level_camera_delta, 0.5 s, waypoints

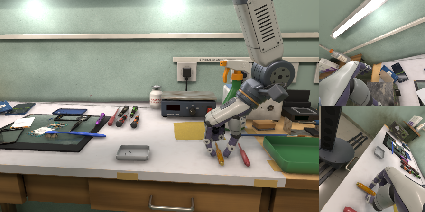R 148 264 507, 0 100 -1, -99 1 13, 7, tips 15 31 124, 16 62 124, 6 44 64, -10 41 57, -22 42 51. L -604 -87 757, 0 100 0, 42 0 -91, 96, tips 15 12 123, 21 -106 124, 4 -106 125, -13 -107 122, -28 -104 102. Base. Camera 278, 0 27 96, 100 0 0

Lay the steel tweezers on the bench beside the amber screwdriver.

R470460510500500500504t500497500i499504501m500499508r500498505l500498505 L500500500 B500500500
